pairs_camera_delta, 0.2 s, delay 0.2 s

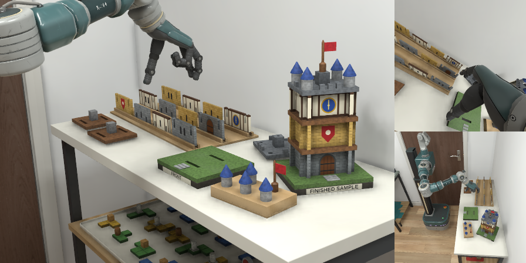R -59 -124 1324, -4 93 36, 85 -16 50, 96, tips 15 -12 123, 24 105 124, 6 106 125, -10 40 66, -21 39 59. Base. Camera 438, -4 -96 -28

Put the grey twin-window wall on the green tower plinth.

position x=+17 y=-33 z=+48 rotation rx=-3.9 ry=+1.2 rz=-3.6 thumb thumb_x=+0 thumb_y=+0 thumb_z=+0 index index_x=+0 index_y=+0 index_z=+0 middle middle_x=-1 middle_y=+0 middle_z=+0 ring ring_x=+0 ring_y=+0 ring_z=+0 little little_x=+0 little_y=+0 little_z=+0 | base forward=+0 left=+0 turn_left=+0.0
